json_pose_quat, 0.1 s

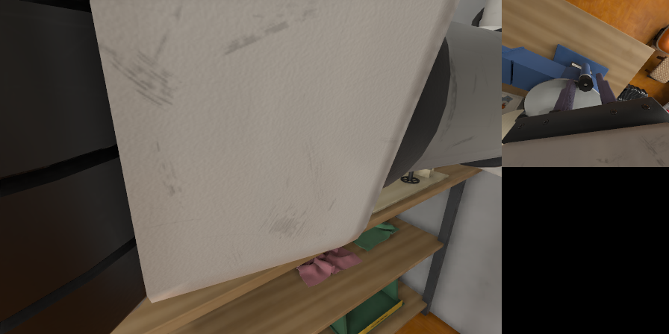R 612 353 201, 0 0 -100, -58 81 0, 39. Base. Camera 186 326 362, 84 -40 -36, -46 -88 -9
{"arm": {"position": [0.612, 0.353, 0.201], "rotation": [0.002, 0.307, -0.952, 0.000], "gripper": 0.039}, "base": [0.000, 0.000, 0.000]}

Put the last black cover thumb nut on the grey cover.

{"arm": {"position": [0.612, 0.354, 0.204], "rotation": [0.002, 0.307, -0.952, -0.001]}}
